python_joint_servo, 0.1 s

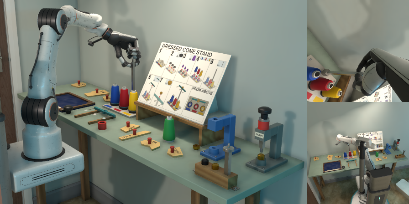R joints -35 18 85 -77 81 17, 656 188 1017, 3 -60 -80, 100 0 4, 0, tips 24 51 155, 26 79 157, 9 64 89, -14 61 79, -32 59 72. Torso joints 375. Base. Camera -617 -1506 1490, 61 74 -30, 77 -64 0
arm.servo_j([-0.618, 0.318, 1.480, -1.342, 1.411, 0.304])
arm.gripper.move(0.000)
arm.move_thumb(0.024, 0.051, 0.155)
arm.move_index(0.026, 0.079, 0.157)
arm.move_middle(0.009, 0.064, 0.089)
arm.move_ring(-0.014, 0.061, 0.079)
arm.move_little(-0.032, 0.059, 0.072)
torso.move(0.375)
base.move(0.000, 0.000, 0.000)

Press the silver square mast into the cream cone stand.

arm.servo_j([-0.617, 0.319, 1.468, -1.342, 1.424, 0.286])
arm.move_thumb(0.029, 0.079, 0.139)
arm.move_index(0.032, 0.053, 0.139)
arm.move_little(-0.031, 0.059, 0.072)
